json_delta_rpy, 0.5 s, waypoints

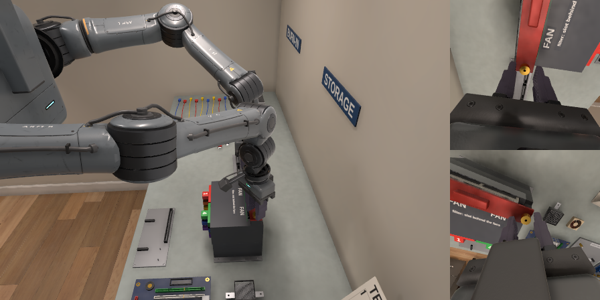R 570 -2 202, 0 0 -100, 54 -84 0, 32. L 571 182 202, 0 0 -100, -100 3 0, 32. Base. Camera 499 -557 806, -1 82 -58, 100 -2 -4

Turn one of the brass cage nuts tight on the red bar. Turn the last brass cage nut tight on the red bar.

{"right": {"position": {"x": -37.8, "y": -54.4, "z": 53.4}, "rotation": {"roll": -0.1, "pitch": 0.0, "yaw": 0.1}, "grip": 0.53}, "left": {"position": {"x": -38.2, "y": 53.5, "z": 54.1}, "rotation": {"roll": 0.0, "pitch": 0.1, "yaw": 0.2}, "grip": 0.53}, "base": {"forward": 0.1, "left": 0.0, "turn_left": 0.0}}
